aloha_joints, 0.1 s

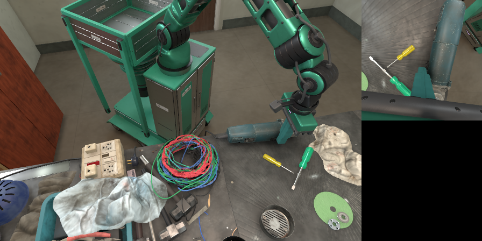R joints 15 33 -7 92 -7 55 -55, 864 -267 46, -1 0 -100, -64 77 0, 0. Camera 847 -789 689, -39 49 -78, 82 58 -5
[0.259, 0.579, -0.125, 1.598, -0.124, 0.956, -0.955, 0.00]

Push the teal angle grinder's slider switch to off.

[0.258, 0.581, -0.130, 1.620, -0.123, 0.930, -0.960, 0.00]
